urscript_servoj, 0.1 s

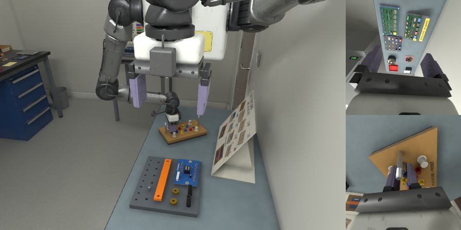R joints -4 27 -112 102 -13 -78 -4, -125 -94 61, -1 0 -100, -89 -46 1, 20. L joints 110 19 -107 74 -69 85 -128, 609 90 607, 0 0 -100, 0 100 0, 94. Torso joints 749. Base. Camera 948 179 779, -84 -21 -50, -24 97 0
servoj([-0.0634, 0.4712, -1.9583, 1.7740, -0.2294, -1.3568, -0.0749]) # right
rq_move(200) # right
servoj([1.9241, 0.3295, -1.8731, 1.2997, -1.2001, 1.4918, -2.2358]) # left
rq_move(0) # left
set_torso([0.749])
set_base([0.000, 0.000, 0.0000])

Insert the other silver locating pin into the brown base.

servoj([-0.0668, 0.5021, -1.9598, 1.8998, -0.2410, -1.4522, -0.0987]) # right
